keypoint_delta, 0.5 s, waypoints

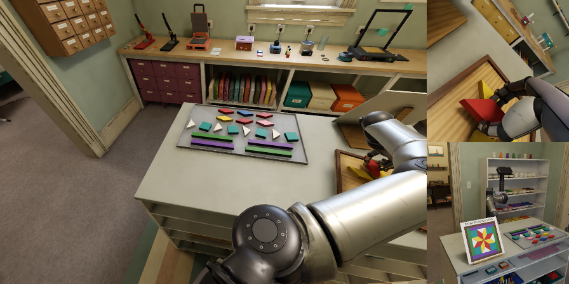R 583 498 346, 0 100 0, 90 0 -43, 30, tips 12 18 105, 20 60 105, 5 60 105, -8 35 48. Base. Head -50 47. Camera 554, 0 73 68, 100 0 0

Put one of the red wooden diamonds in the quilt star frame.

R501514501512500494485500506t501515496i499492498m499492497r500500500 B500500500
